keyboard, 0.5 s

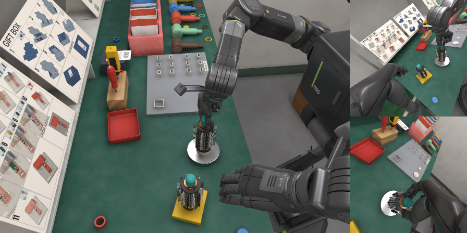R 76 654 577, 2 97 -23, -12 23 97, 33, tips 15 23 124, 23 71 125, 7 71 125, -10 39 63, -21 40 58. L 145 506 249, 8 98 16, 89 0 -45, 96, tips 15 12 123, 21 -106 124, 4 -106 125, -13 -107 122, -28 -104 102. Base. Camera 840, -3 74 67, 100 3 0

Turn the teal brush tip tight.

R> a1 q63 x1 ring 0 1 1 little 0 0 1
